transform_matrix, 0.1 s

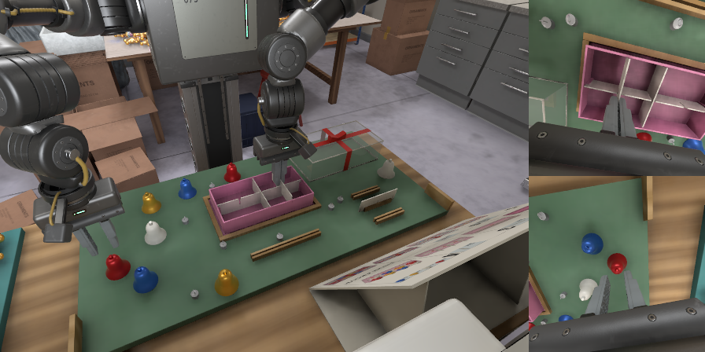R 560 -356 104, 0 0 -100, 12 -99 0, 24. L 481 24 67, -1 0 -100, 3 -100 0, 1. Base. Camera 963 -211 540, -70 29 -66, 38 93 0
right matrix: 0.993 0.118 -0.001 0.560 0.118 -0.993 0.002 -0.356 -0.001 -0.002 -1.000 0.104; gripper: 0.024
left matrix: 1.000 0.027 -0.006 0.481 0.027 -1.000 0.004 0.024 -0.006 -0.004 -1.000 0.067; gripper: 0.001
base: 0.000 0.000 0.000

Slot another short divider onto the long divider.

right matrix: 0.993 0.118 -0.001 0.560 0.118 -0.993 0.002 -0.355 -0.001 -0.002 -1.000 0.104
left matrix: 1.000 0.028 -0.004 0.481 0.028 -1.000 0.002 0.024 -0.004 -0.002 -1.000 0.056; gripper: 0.000
